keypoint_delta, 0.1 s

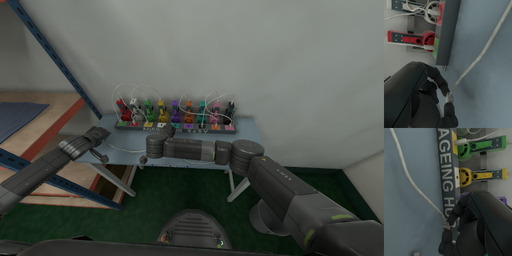R -91 543 398, 51 79 34, -52 -4 86, 0, tips 17 36 106, 19 58 108, 6 44 66, -10 41 59, -21 40 53. L -471 548 383, -55 80 25, -37 3 -93, 2, tips 17 -34 106, 20 -60 108, 7 -43 66, -9 -40 59, -21 -39 54. Base. Camera 580, 0 76 65, 100 0 0

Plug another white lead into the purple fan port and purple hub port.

R513449513471522486474520488t501508495i501493496m500500497r500500498l500501499 L497457503537522500533520492t501491495i500509495m500500497r500499497l500499498 B500500500
